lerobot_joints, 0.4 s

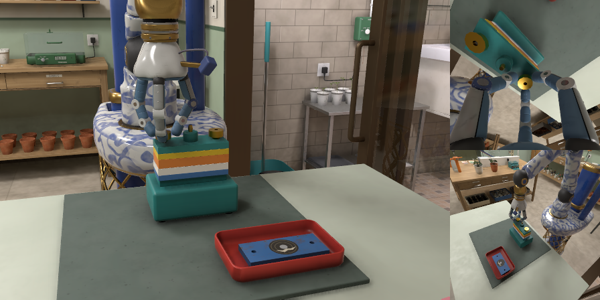R joints 0 13 -6 112 2 55 70, 454 -33 160, 0 0 -100, 24 -97 0, 29, tips 0 -23 146, 20 11 146, -19 12 146. Torso joints 544. Base. Camera 1204 -159 365, -91 29 -30, 30 95 1
{"j1.pos": -0.3, "j2.pos": 12.6, "j3.pos": -5.9, "j4.pos": 112.2, "j5.pos": 1.8, "j6.pos": 55.3, "j7.pos": 70.0, "grip.pos": 20, "thumb_x.pos": 0.0, "thumb_y.pos": -22.6, "thumb_z.pos": 146.3, "index_x.pos": 19.5, "index_y.pos": 10.8, "index_z.pos": 146.2, "middle_x.pos": -19.1, "middle_y.pos": 11.9, "middle_z.pos": 146.4, "t1.pos": 544.2, "forward.pos": 0.0, "left.pos": 0.0, "turn_left.pos": 0.0}

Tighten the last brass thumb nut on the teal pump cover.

{"j1.pos": 5.7, "j2.pos": 12.6, "j3.pos": 1.0, "j4.pos": 112.1, "j5.pos": 0.0, "j6.pos": 55.4, "j7.pos": 16.7, "grip.pos": 18, "thumb_x.pos": 0.0, "thumb_y.pos": -20.2, "thumb_z.pos": 146.3, "index_x.pos": 17.0, "index_y.pos": 9.9, "index_z.pos": 146.4, "middle_x.pos": -17.0, "middle_y.pos": 9.4, "middle_z.pos": 146.4, "t1.pos": 544.2, "forward.pos": 0.1, "left.pos": 0.2, "turn_left.pos": 0.0}
